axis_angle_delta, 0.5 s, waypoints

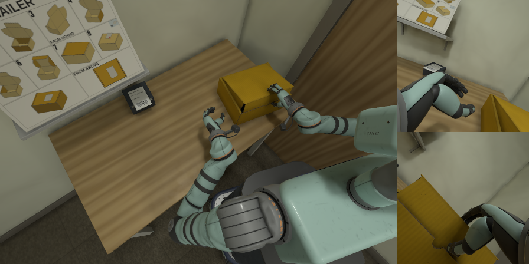R 468 -121 159, 64 8 -77, 76 13 64, 52, tips 13 7 104, 17 72 105, 4 72 105. L 435 144 195, 64 -65 -41, -71 -71 0, 26, tips 13 -20 105, 18 -59 106, 4 -59 105. Base. Camera 66 353 897, 40 -14 -91, -28 -96 3

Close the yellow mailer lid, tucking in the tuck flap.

right position: -0.4 -0.1 -0.2; rotation: -0.12 0.99 0.00 6.3; gripper: 5.1; thumb: 0.0 0.0 0.0; index: 0.1 -0.2 0.0; middle: -0.1 -0.2 0.0
left position: 0.0 0.0 0.0; gripper: 2.7; thumb: 0.0 0.0 0.0; index: 0.0 -0.1 0.0; middle: 0.0 0.0 0.0
base: 0.0 0.0 0.0
